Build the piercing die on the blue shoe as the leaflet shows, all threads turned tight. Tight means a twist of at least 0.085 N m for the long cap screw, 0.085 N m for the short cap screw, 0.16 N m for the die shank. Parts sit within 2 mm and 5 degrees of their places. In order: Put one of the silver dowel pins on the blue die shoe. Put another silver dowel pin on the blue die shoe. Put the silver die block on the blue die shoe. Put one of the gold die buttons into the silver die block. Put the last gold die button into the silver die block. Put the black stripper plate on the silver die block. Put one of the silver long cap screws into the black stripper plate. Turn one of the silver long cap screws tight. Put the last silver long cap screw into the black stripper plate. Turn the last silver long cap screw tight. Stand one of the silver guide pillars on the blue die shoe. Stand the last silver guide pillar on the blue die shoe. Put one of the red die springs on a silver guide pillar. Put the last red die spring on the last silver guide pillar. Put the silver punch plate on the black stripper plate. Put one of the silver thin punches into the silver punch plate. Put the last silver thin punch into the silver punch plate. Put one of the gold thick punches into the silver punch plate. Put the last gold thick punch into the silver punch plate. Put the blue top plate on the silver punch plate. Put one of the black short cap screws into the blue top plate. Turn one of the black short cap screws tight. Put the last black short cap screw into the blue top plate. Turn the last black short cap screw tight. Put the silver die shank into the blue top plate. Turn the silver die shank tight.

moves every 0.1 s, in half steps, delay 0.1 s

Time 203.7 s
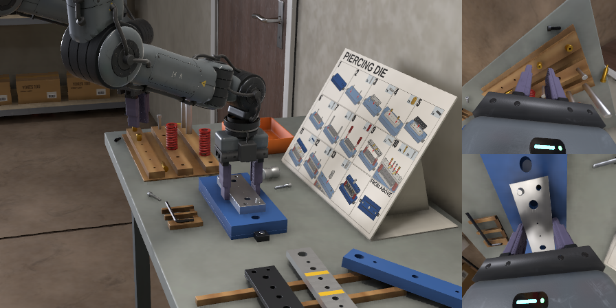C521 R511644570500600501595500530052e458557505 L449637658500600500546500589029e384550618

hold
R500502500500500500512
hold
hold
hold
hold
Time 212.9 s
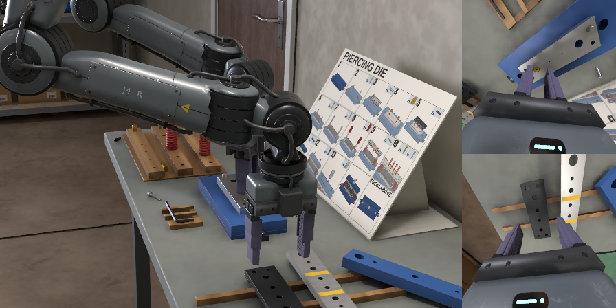C521 R525632486500600500595500530070e437556490 L515637562500600500546500589026e439556605

L498488613
L498488619
L496488620
L492488619501500501500
L485488614
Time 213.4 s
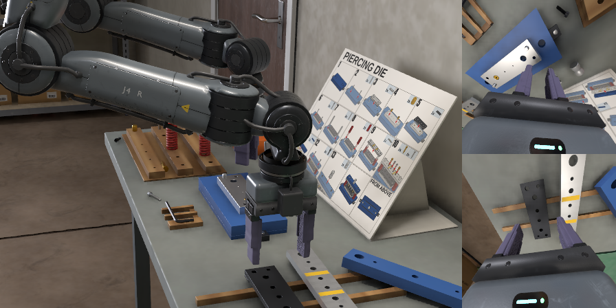C521 R525632486500600500595500530070e437556490 L514633592500600499546500589029e430558613

L475488609
L466488605
L453490600e467502508
L445490594
L435490589
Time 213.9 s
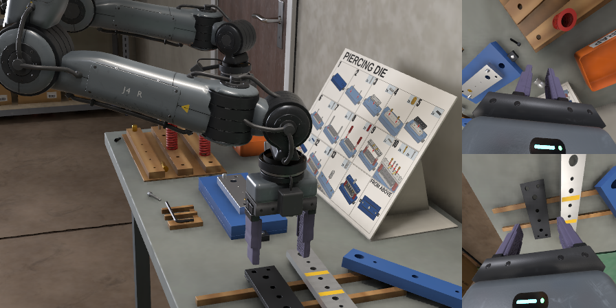C521 R525632486500600500595500530070e437556490 L506629622500600500546500589029e422558615

L426490582
L414490578
L408492574
L403492572
L403490572
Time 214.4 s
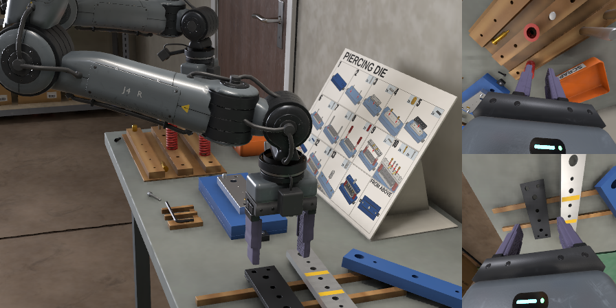C521 R525632486500600500595500530070e437556490 L485627645500600500546500589029e411558610

L411492568
L422492560e500500476
L434494549e507500472
L446494539e511500482
L455494536e512502492
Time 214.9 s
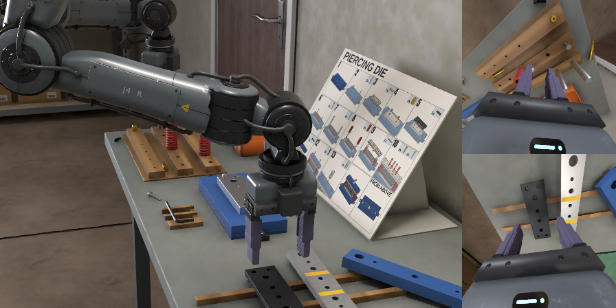C521 R525632486500600500595500530070e437556490 L461625662500600500546500589029e410558602

L456494538e513502493
L456498532e509502498
L461502528e500502508
L465510527e481502518
L469522523e461498525
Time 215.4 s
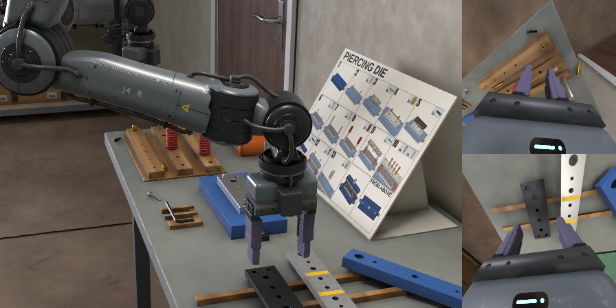C521 R525632486500600500595500530070e437556490 L449624671500600500546500589029e413558601

L478534515e442494531
L487546509e433490534
L494546505
L497536500
L500522500
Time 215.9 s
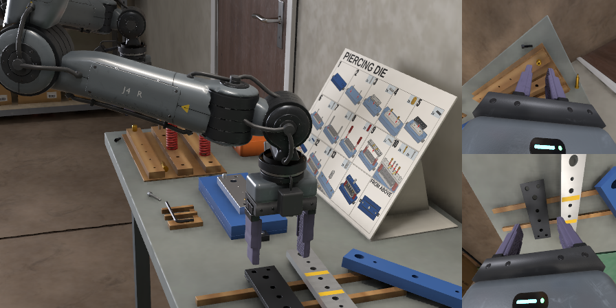C521 R525632486500600500595500530070e437556490 L444634676499600499546501589029e400556610

hold
hold
hold
hold
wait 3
L499514499
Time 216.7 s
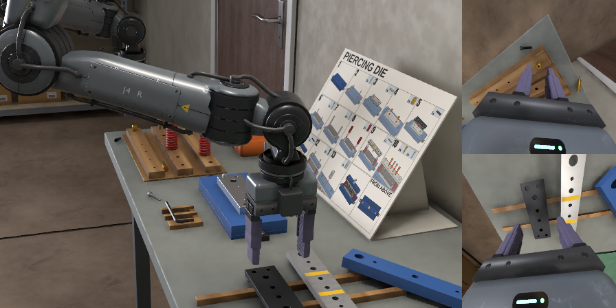C521 R525632486500600500595500530070e437556490 L444636676500600500546500589029e397556611

L499528499
L499530499
L500526500
L500520500
L500514500
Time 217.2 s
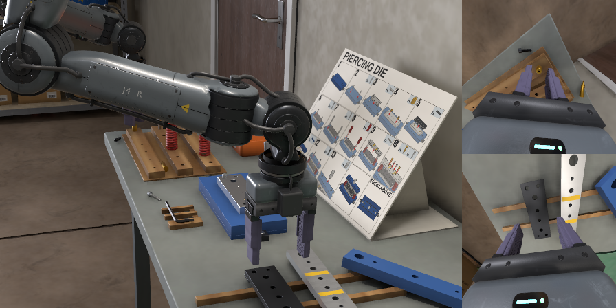C521 R525632486500600500595500530070e437556490 L444642676500600500546500589029e395555614

hold
hold
L500500500501500499471
hold
hold
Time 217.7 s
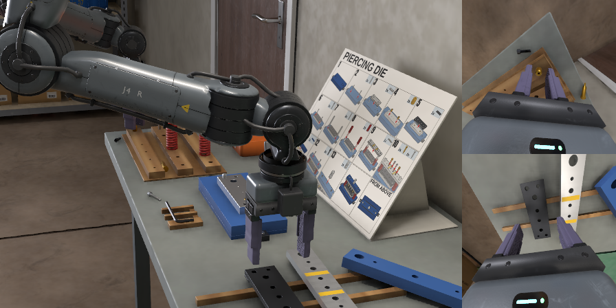C521 R525632486500600500595500530070e437556490 L444644676500600500546500589029e394554615

hold
hold
hold
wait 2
L500482500
L501460499
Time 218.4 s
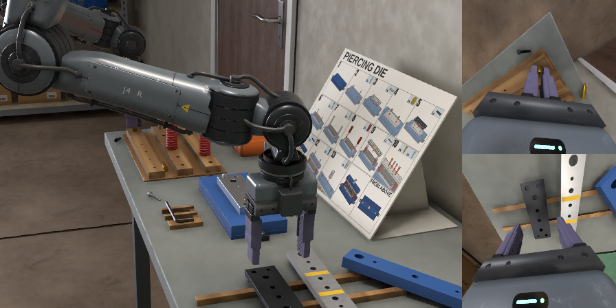C521 R525632486500600500595500530070e437556490 L444644676500600500546500589011e394554615

L504440499
L509430495
L523434481499500501500
L541448465
L565470446
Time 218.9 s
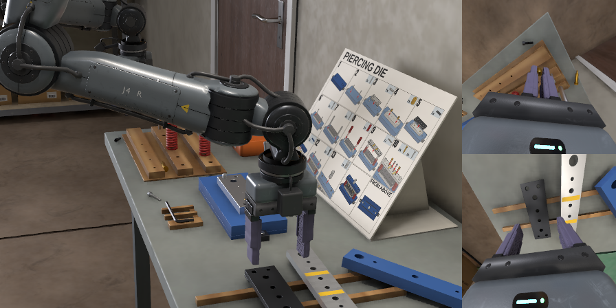C521 R524632486500600500595500530070e437556490 L446629674501600501546499589011e403557606

L579490433
L585500427
L585502427
L588502425
L587502423
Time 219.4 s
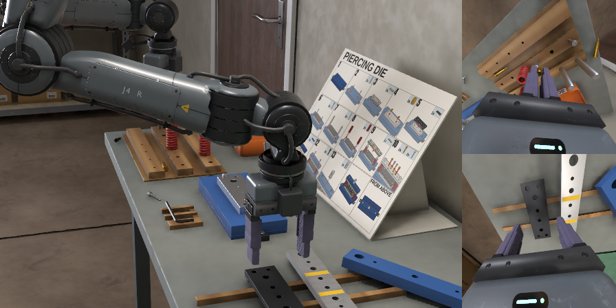C521 R525632486500600500595500530070e437556490 L467625656499600500546500589011e407557601

L580502421
L573502417
L566504412
L561504409
L554502405
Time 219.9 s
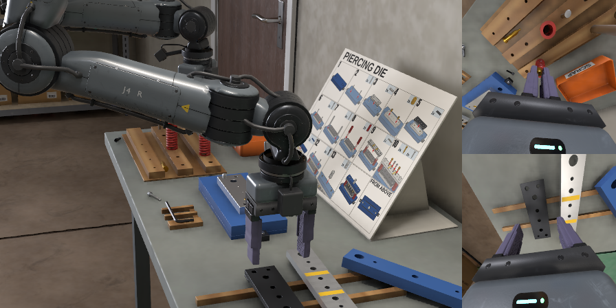C521 R525632486500600500595500530070e437556490 L488626633500600501546500589011e408558607

L548502399
L541504394
L539502394
L534502393
L532504392
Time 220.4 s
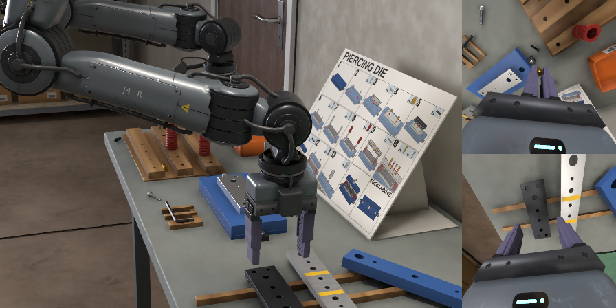C521 R525632486500600500595500530070e437556490 L501626606500600501546499589011e414558611

L528510406
L523516425
L513528452
L507536475
L502532493
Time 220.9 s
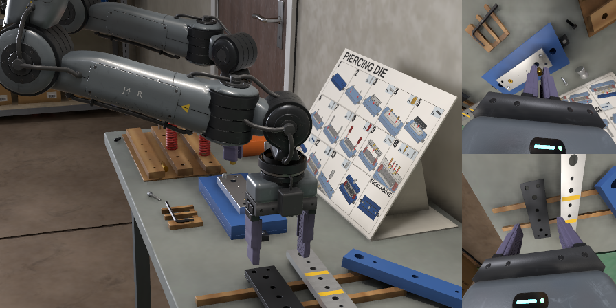C521 R525632486500600500595500530070e437556490 L507631583500600501546500589011e425558611

L501524499
L500514500
hold
hold
hold
hold
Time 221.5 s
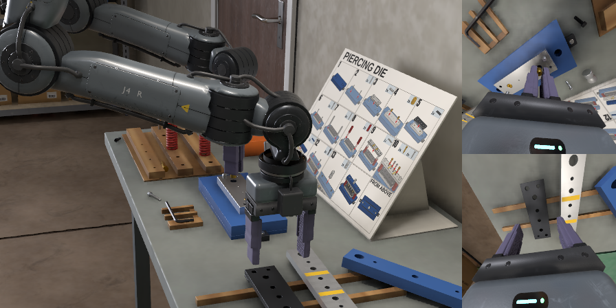C521 R525632486500600500595500530070e437556490 L508636582500600500546500589011e427558612

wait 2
L500506500
L500512500
L501510501
L501506501
L500506500
L499506499
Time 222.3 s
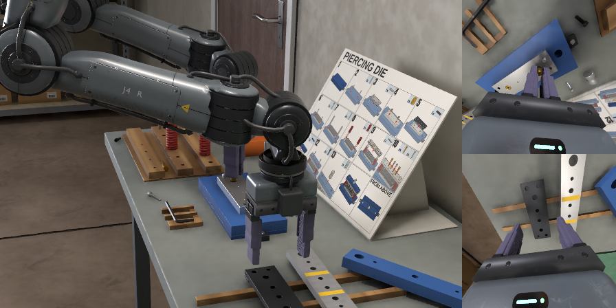C521 R525632486500600500595500530070e437556490 L508638582500600500546500589011e428558613

hold
hold
L500500500
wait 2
L500504500
L500508500
L500508500
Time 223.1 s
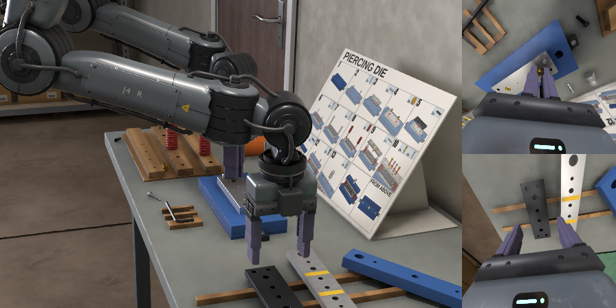C521 R525632486500600500595500530070e437556490 L508639582500600500546500589011e428558613

L500508500
hold
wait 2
L500500500500500500510
hold
hold
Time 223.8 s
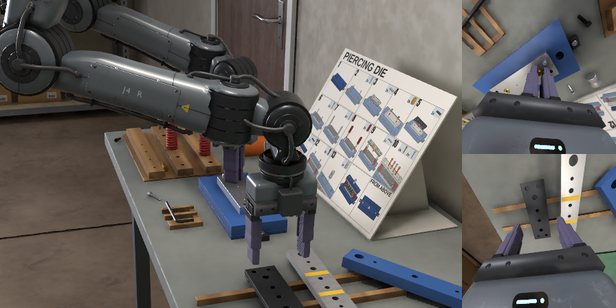C521 R525632486500600500595500530070e437556490 L508641582500600500546500589011e429558613

hold
hold
hold
R500510500 L499490501500500500506
R499526499 L497476506500498500500
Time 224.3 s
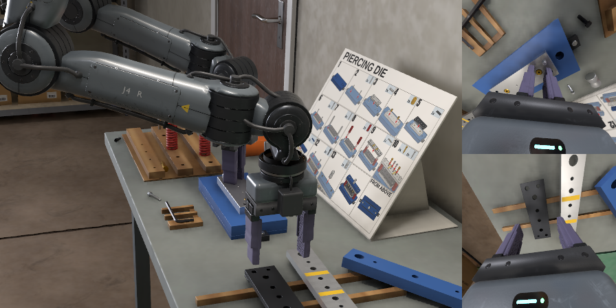C521 R525633486500600500595500530070e437556490 L508640582500600500546500589027e428558613

R499542499 L491468522500492500505
R499554499 L479468549500482500500
R499554499501500499500 L470468577500472500508
R500546500 L462468592500466500500
R500534500 L459468600500462500500
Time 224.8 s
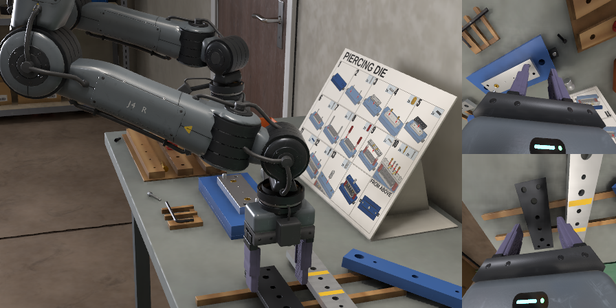C521 R524645486500600501595500530070e440557489 L503632595501600500531500595040e419558613

R500522500 L459466603500460500500
R500512500 L460466602501462501500
L460468602501462501500
R501500499499500499460 L460468599500462500500
R500500500500500500460 L463470590500466500500
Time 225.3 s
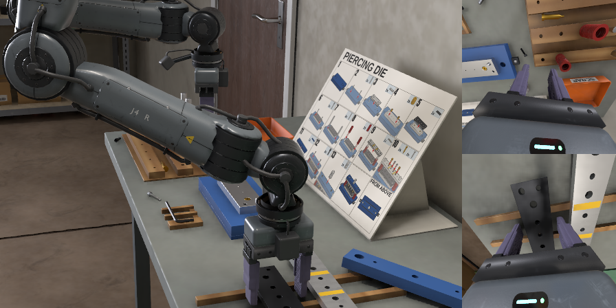C521 R524649486500600501595499530070e441557488 L491623623500600500495500600040e405557605

R500500500500500500460 L470474577501470501500
L476478563501476501500
R500500500500500500460 L484484547500482500500
R500500500500500500490 L489490532500488500500
R500500500500500500490 L494494517501494501500
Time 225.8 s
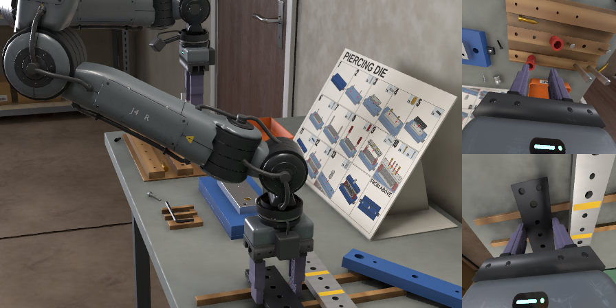C521 R524649486501600501595499530052e441557488 L484617640500600499472501596040e407557596

R500500500500500500490 L497498506
hold
hold
hold
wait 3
R500480500
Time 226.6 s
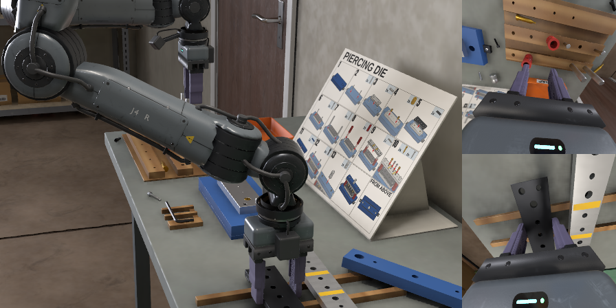C521 R524649486501600501595499530052e441557488 L483616642499600500470500596040e407557596

R498462504
R499452523
R495452545
R490466572
R486482589
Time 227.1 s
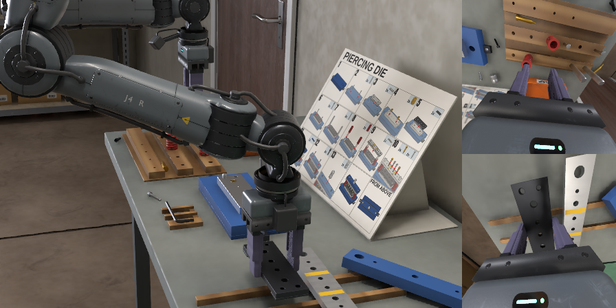C521 R523639495501600501595499530052e436556488 L483616642499600500470500596040e407557596

R484488596
R484486596
R484486596
R486488597
R486488597
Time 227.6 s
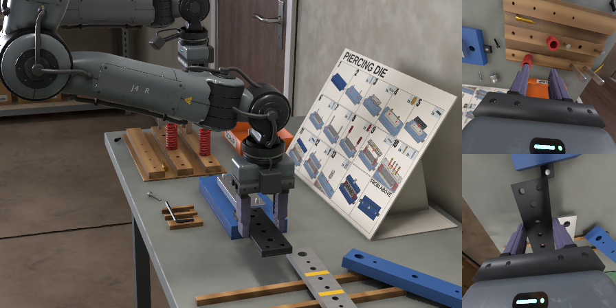C521 R519637519501600500595499530052e438556485 L483616642499600500470500596040e407557596

R484486596
R486486594
R486486597
R484486598e541506524
R483486597e542504532
